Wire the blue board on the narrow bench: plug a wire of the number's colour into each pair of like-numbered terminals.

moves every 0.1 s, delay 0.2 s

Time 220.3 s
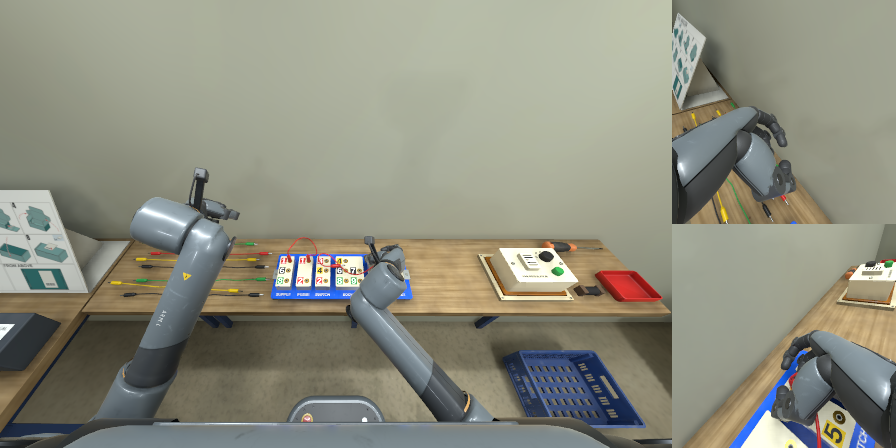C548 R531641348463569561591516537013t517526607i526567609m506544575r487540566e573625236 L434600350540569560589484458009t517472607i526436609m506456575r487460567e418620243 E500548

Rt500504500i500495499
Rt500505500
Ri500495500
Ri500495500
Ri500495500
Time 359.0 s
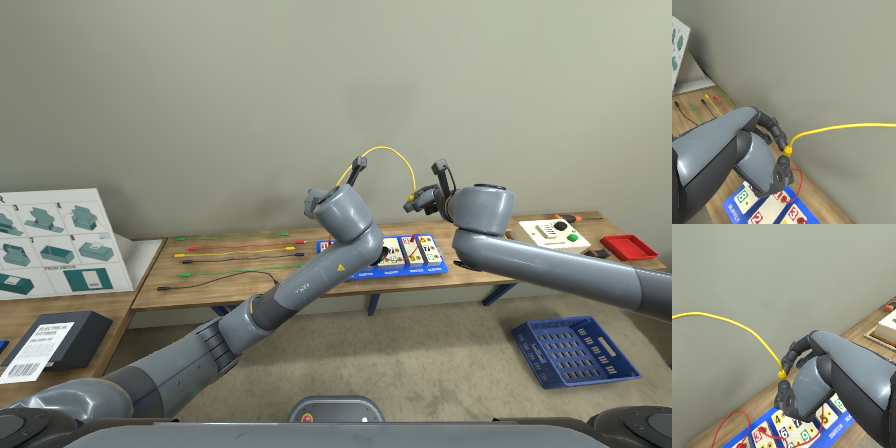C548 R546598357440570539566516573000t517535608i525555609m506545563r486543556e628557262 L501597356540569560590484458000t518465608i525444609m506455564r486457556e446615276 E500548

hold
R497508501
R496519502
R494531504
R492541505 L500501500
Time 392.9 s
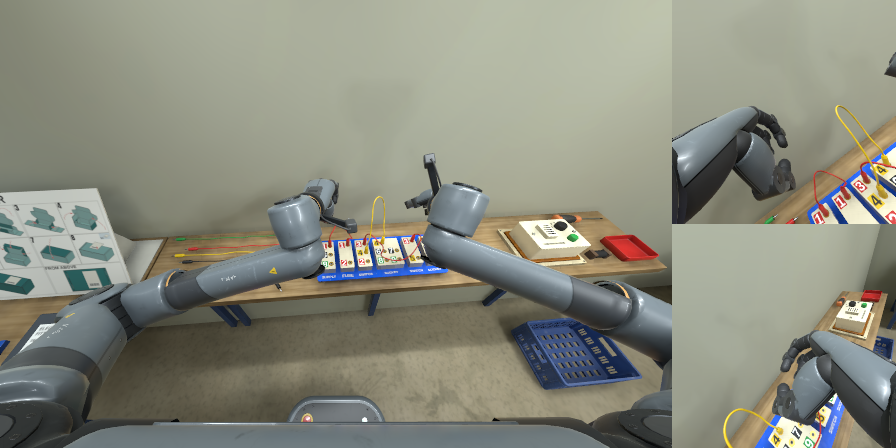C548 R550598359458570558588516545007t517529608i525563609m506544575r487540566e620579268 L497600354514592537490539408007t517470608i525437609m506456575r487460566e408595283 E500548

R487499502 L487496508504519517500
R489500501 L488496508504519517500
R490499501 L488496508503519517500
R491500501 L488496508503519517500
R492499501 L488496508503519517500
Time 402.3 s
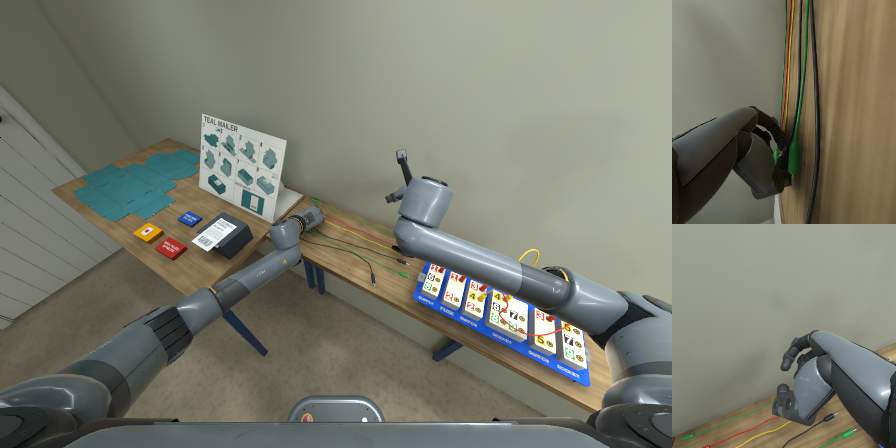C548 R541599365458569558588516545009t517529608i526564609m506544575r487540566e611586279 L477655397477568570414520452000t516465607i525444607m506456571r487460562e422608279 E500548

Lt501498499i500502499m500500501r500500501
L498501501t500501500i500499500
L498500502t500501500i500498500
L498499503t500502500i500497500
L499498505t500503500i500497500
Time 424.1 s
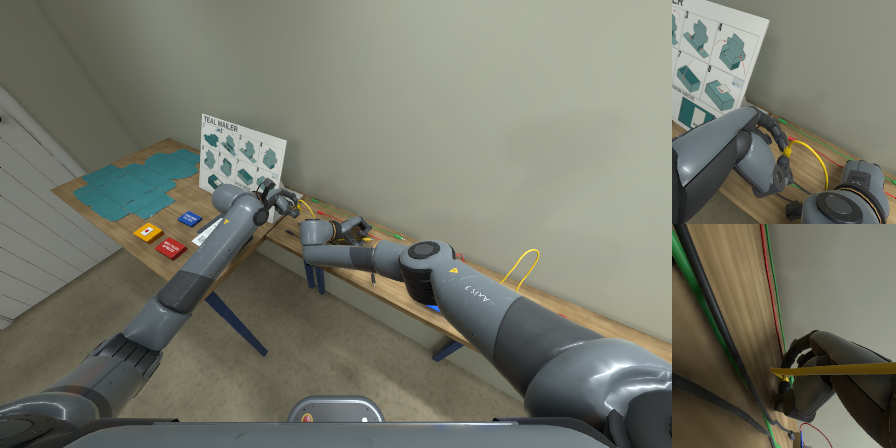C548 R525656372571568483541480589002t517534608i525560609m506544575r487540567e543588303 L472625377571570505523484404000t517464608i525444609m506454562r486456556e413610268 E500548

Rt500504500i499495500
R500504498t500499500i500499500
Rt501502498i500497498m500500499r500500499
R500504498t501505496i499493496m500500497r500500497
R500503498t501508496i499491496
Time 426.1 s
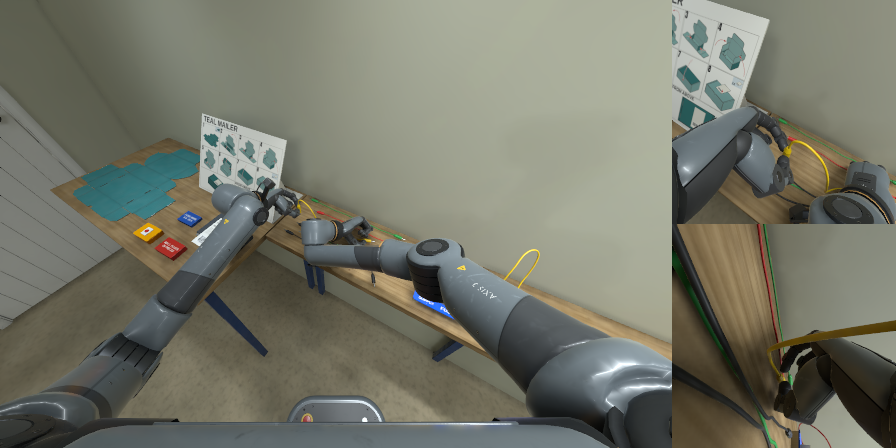C548 R527655371571568482541481589005t517532607i525562609m506544571r487540563e546588304 L472625377571570505523484404000t517464608i525444609m506454562r486456556e413610268 E500548

Rt500499500
hold
hold
R500502500
R500503500
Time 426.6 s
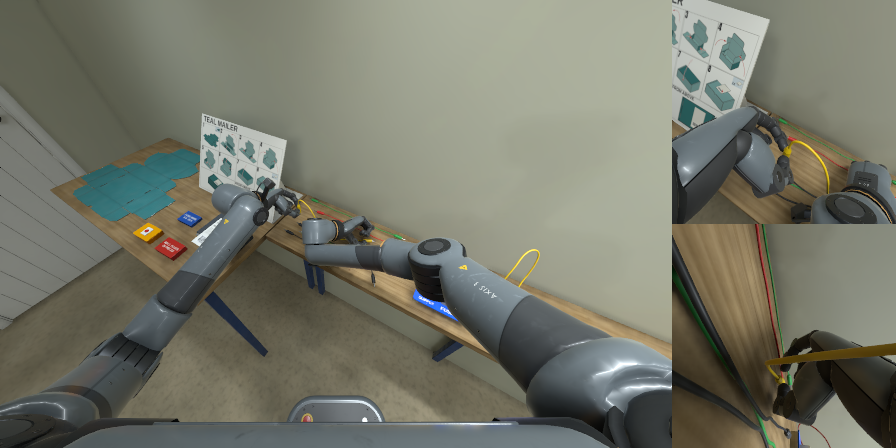C548 R527655371571568482541481589007t517530608i525563609m506544575r487540566e547588304 L472625377571570505523484404000t517464608i525444609m506454562r486456556e413610268 E500548

R500503499
R500503499
R500504500
R500504500t501503500i500497500
R500504500t501505500i500495500
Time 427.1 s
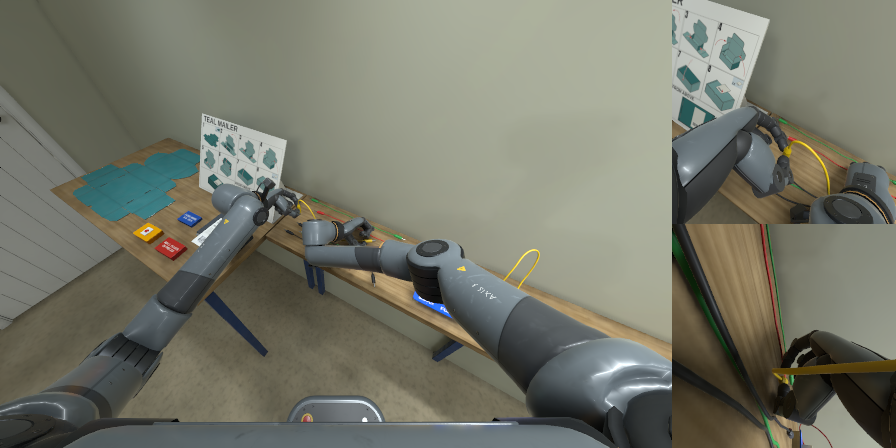C548 R527656371571568482541481589007t517530607i525563609m506544575r487540566e546588304 L472625377571570505523484404000t517464608i525444609m506454562r486456556e413610268 E500548

hold
hold
Rt500502500i500495500
Rt500502500
Rt500502500
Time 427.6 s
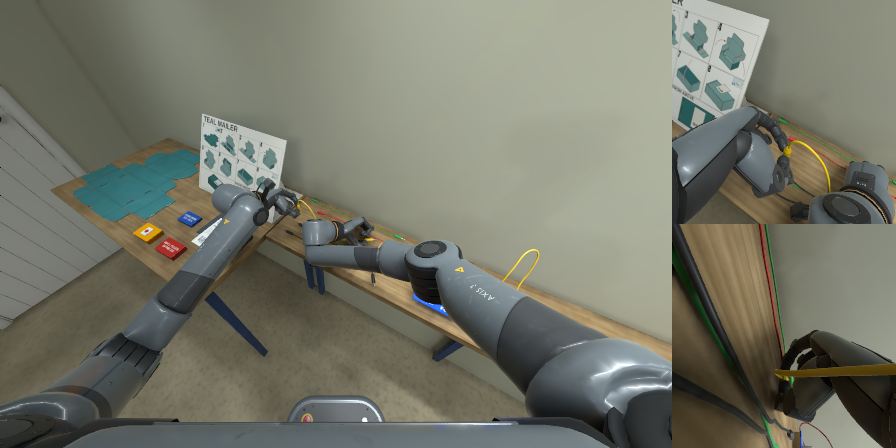C548 R527656372571568483541480589002t517534607i525561609m506544575r487540566e545588304 L472625377571570505523484404000t517464608i525444609m506454562r486456556e413610268 E500548

Rt500503500i500495500 Lt504486492i499511493m500501501
R500504498t500503500
Rt500499500i500499500
R500504498t501502498i500497498m500500499
Rt501505496i499493496m500500497r500500497
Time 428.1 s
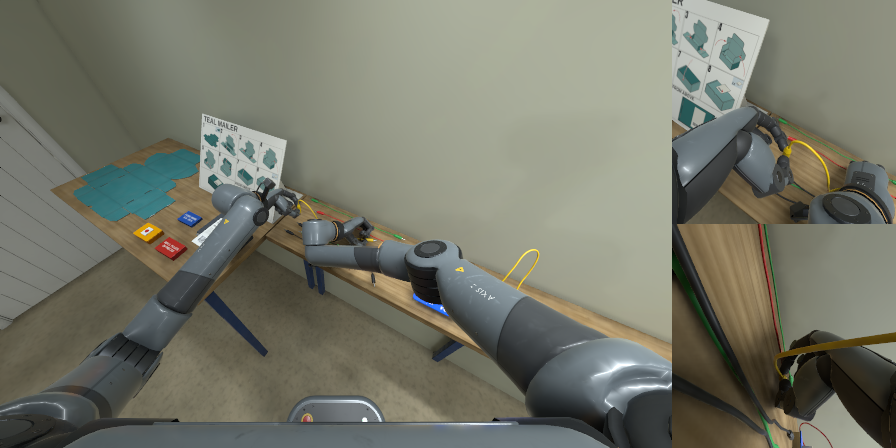C548 R527656372571568483541480589000t517537608i525558609m506544575r487540566e546588304 L472625377571570505523484404000t517464608i525444609m506455563r486456556e413610268 E500548

Rt501508496i499491495
Rm500500497r500500497
Rm500500497r500500497
Rm500500497r500500497
Rm500500497r500500497
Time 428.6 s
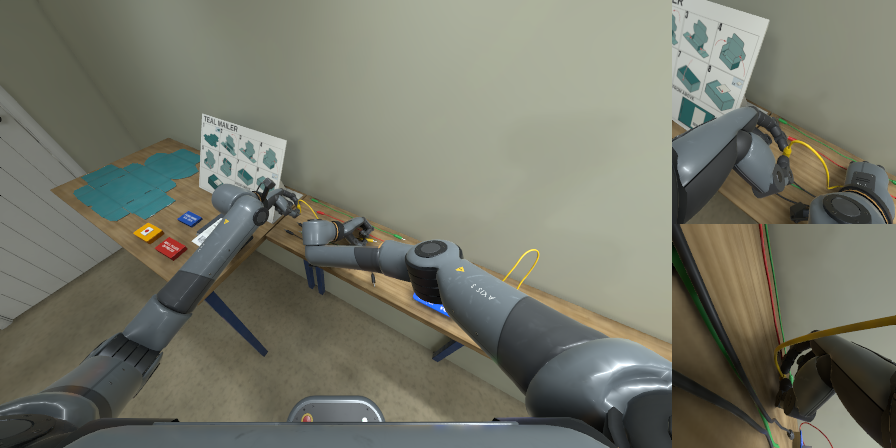C548 R527656372571568483541480589000t517537607i525559608m506544572r487540563e546588304 L472625377571570505523484404000t517464608i525444609m506455563r486456556e413610268 E500548

R500500500500500500500t501506498i499493497
Rt501502499i500498499m500500501r500500501
R500499499499499500500t500499500i500501500
R501498498i500502500
R504497498t500497500i500503500
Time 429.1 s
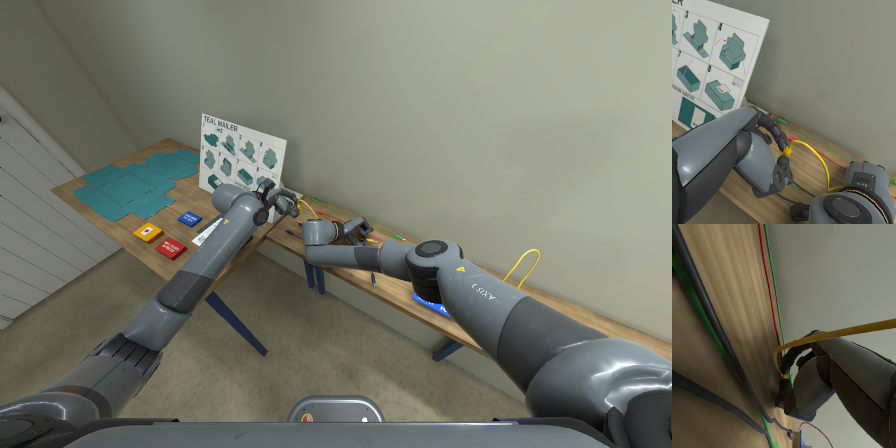C548 R527656371571568483541480589000t517537607i525558609m506544568r487540560e546588304 L472625377571570505523484404000t517464608i525444609m506455563r486456556e413610268 E500548

R508497497t500492500i501507500m500500502r500500502
R512498497t500492500i500505500m500500504r500500504
Rm500500504r500500504
R503500499t500497501m500500503r500500503
hold
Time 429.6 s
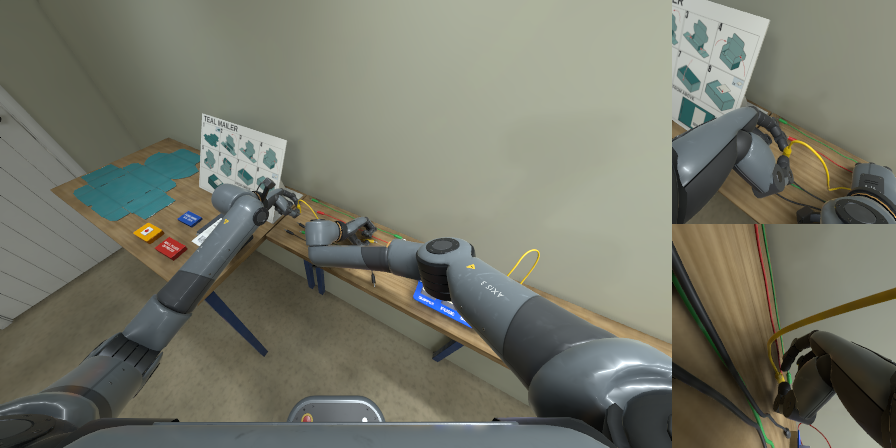C548 R530655370571568483540481590007t517530607i526565609m506544571r487540563e552588305 L472625377571570505523484404000t517464608i525444609m506455563r486456556e413610268 E500548

Rm500500501
hold
Rr500500501
hold
hold
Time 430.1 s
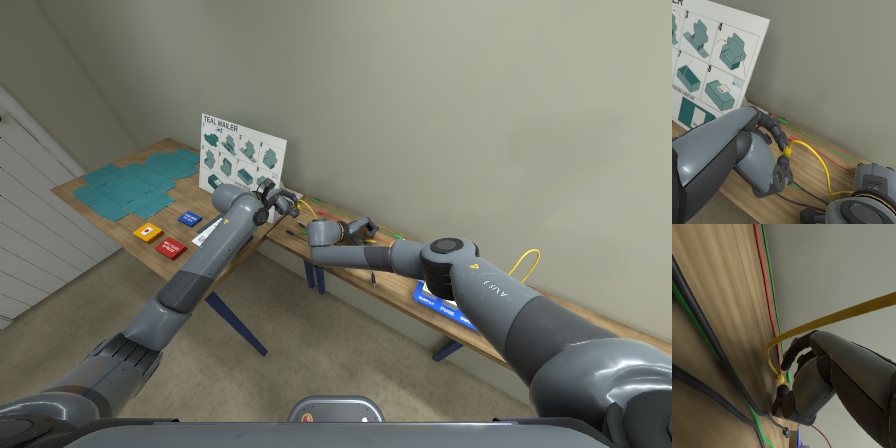C548 R531655370571568483540481590010t517528608i526565609m506544575r487540566e553588305 L472625377571570505523484404000t517464608i525444609m506455563r486456556e413610268 E500548

R500500500
hold
hold
hold
hold
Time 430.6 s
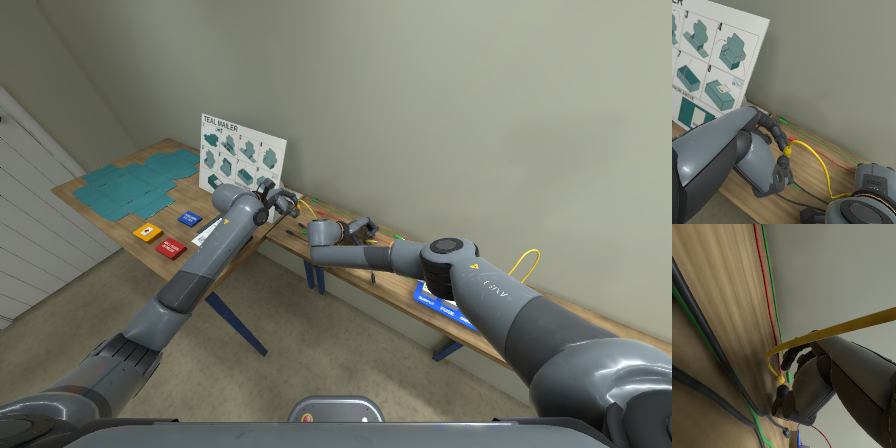C548 R531655370571568483540481590011t517527608i526565609m506544575r487540567e552588305 L472625377571570505523484404000t517464608i525444609m506455563r486456556e413610268 E500548

hold
R500500500500499500500 L500495500
R501500499500497500500 L500490500
R502500499500494500500 L500488500
R502500499500493500500 L500489499
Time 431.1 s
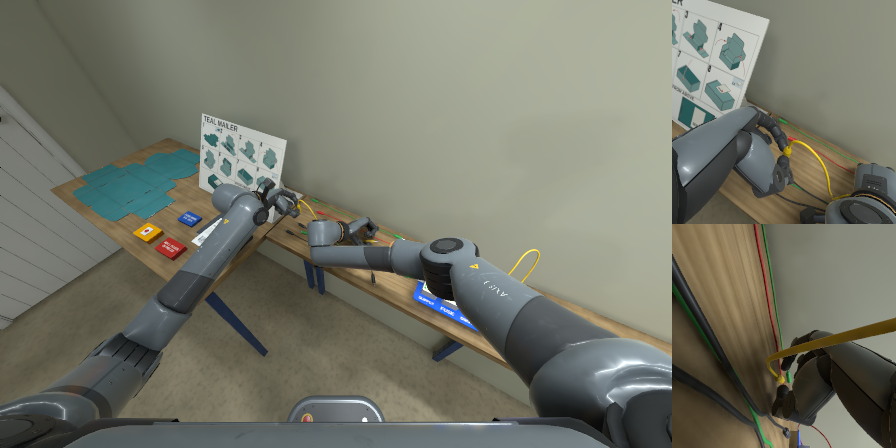C548 R531655370571568483540481590011t517527608i526565609m506544575r487540567e553588305 L472624377571570505523484404000t517464608i525444609m506455563r486456556e413610268 E500548

R501500499500494500500 L501492499
R500500499500495500500
hold
hold
R500500500
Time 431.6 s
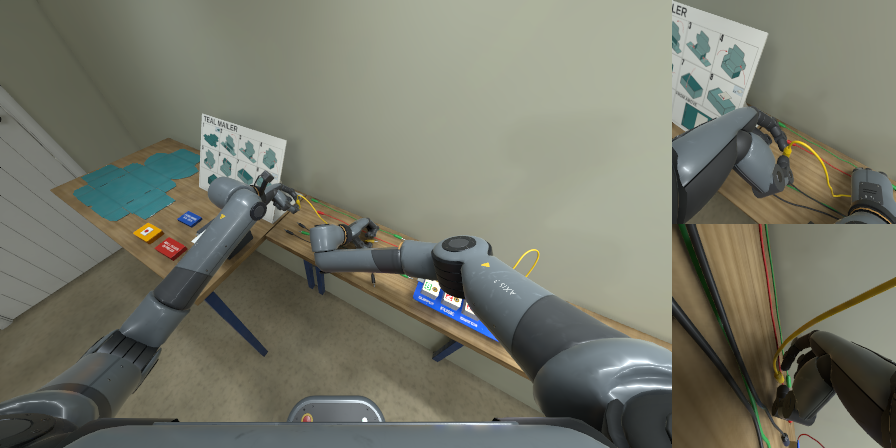C548 R532655370573568491530481594011t517527608i526565609m506544575r487540567e558587306 L472620377571570505523484404000t517464608i525444609m506455563r486456556e412609269 E500548

hold
L500500500
R500501500t501503499i500498499r500500499
R500503500t500501500i500499501r500501500
R500504500t501503499i500498499r500500499
R500504500t501506498i500495498m500500497r500500497
R500504500t500500501i500501500m500500501r500500501
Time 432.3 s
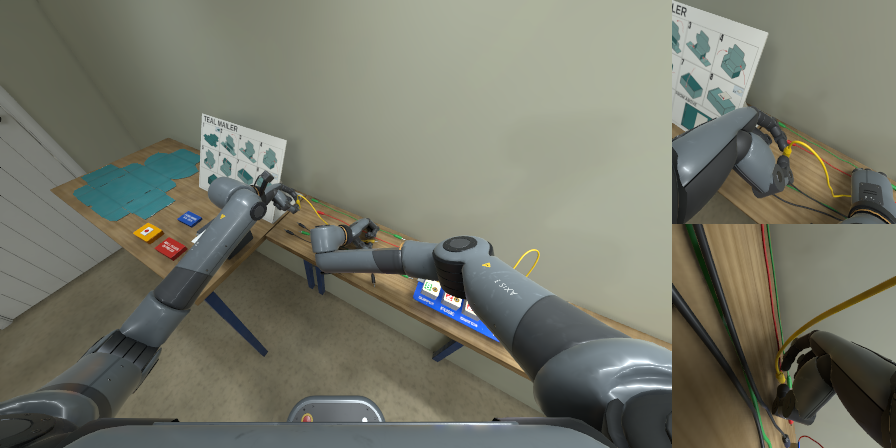C548 R532655370573568491529481594009t517529607i526564608m506544575r487540566e558587305 L472620377571570505523484404000t517464608i525444609m506455563r486456556e412609269 E500548

Rt500500501i500499501m500500501r500500501
R501503500t500501501i500497502
R501504500t501502501
Rt501503500i500496501
R501504498t500504500i499496501
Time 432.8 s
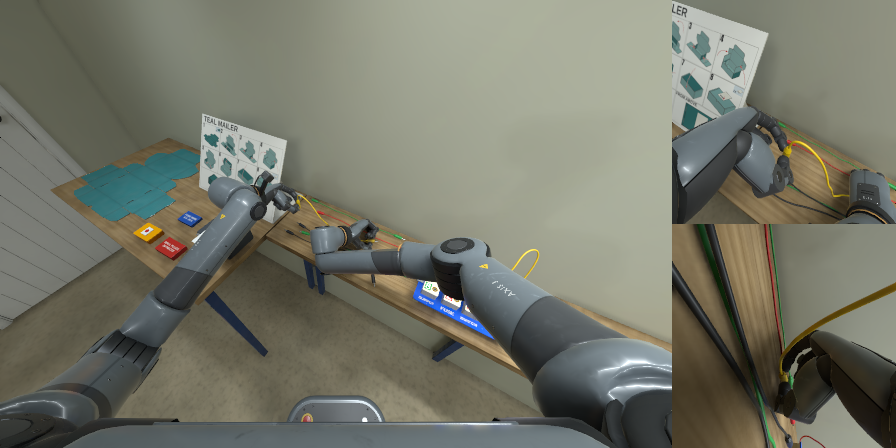C548 R532656370573568491529481594004t517532607i525561608m506544575r487540566e558588305 L472620377571570505523484404000t517464608i525444609m506455563r486456556e412609269 E500548

R501504498
Rt500500501i500500501
Rt501501499i500497499m500500499
Rt501505497i499494497m500500497r500500497
Rt501508496i499491496
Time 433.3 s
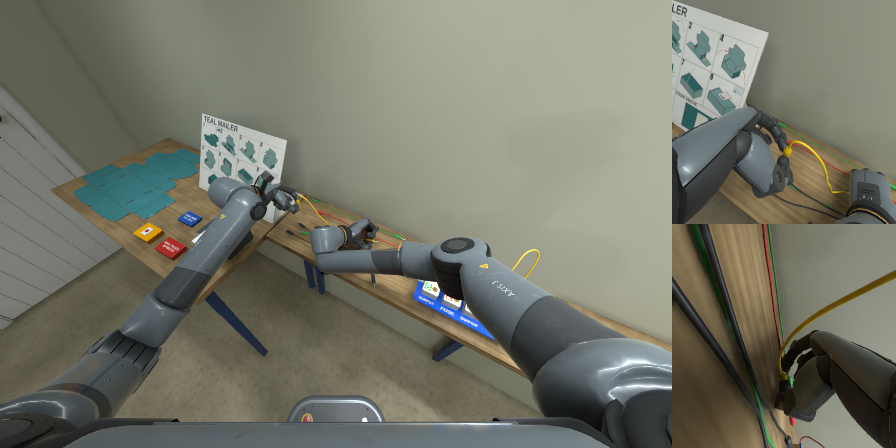C548 R532656371573568492529480593000t517535608i525559609m506544575r487540566e558588305 L472620377571570505523484404000t517464608i525444609m506455563r486456556e412609269 E500548

Rm500500497r500500497
Rm500500497r500500497
Rm500500497r500500497
Rm500500497r500500497
Ri499491496m500500497r500500497
